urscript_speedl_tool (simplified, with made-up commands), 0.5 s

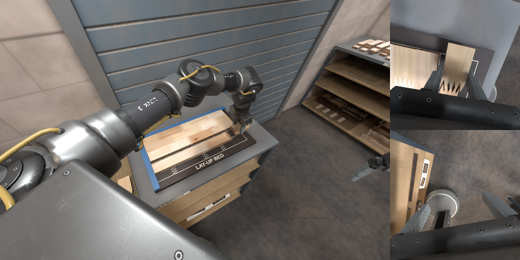R 509 416 162, 0 100 0, 88 0 -48, 110. L 220 576 525, 12 99 7, 47 0 -88, 47. Base. Head 29 49. Camera 647, 0 75 66, 100 0 0

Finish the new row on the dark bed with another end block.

right: speedl(in_tool([0.000, 0.000, 0.000, 0.00, 0.00, 0.00]), a=5)
right: rq_move(0)
left: speedl(in_tool([-0.017, -0.001, 0.047, 0.00, 0.00, 0.00]), a=5)
left: rq_move(179)
set_base([0.000, 0.000, 0.000])
set_head([0.00, 0.00])
